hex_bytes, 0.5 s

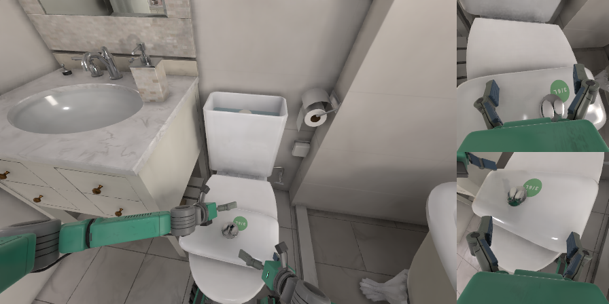R 99 666 177, -37 65 66, 89 45 6, 116. L -30 666 357, 49 65 58, 86 -46 -22, 116. Base. Camera 1219, 0 71 70, 100 0 0

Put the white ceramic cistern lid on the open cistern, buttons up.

A3CA6689B8E393579B0006304CD42964889C95B000800800800
